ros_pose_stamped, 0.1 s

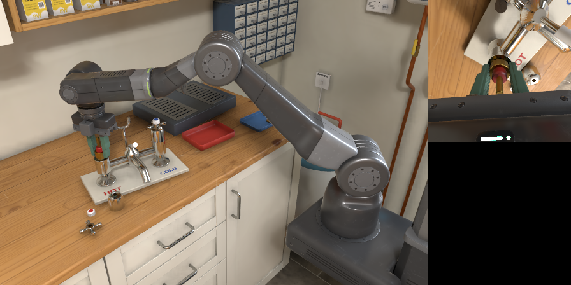R 640 398 119, 0 0 -100, -88 -47 0, 29. Camera -264 785 708, 63 -58 -52, -68 -73 -2
pose: {position: {x: 0.6396, y: 0.3978, z: 0.1190}, orientation: {x: -0.858, y: 0.514, z: 0.000, w: 0.000}}
gripper: {position: 0.0291}

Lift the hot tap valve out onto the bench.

pose: {position: {x: 0.6389, y: 0.3977, z: 0.1238}, orientation: {x: -0.957, y: 0.291, z: 0.001, w: -0.001}}
gripper: {position: 0.0001}
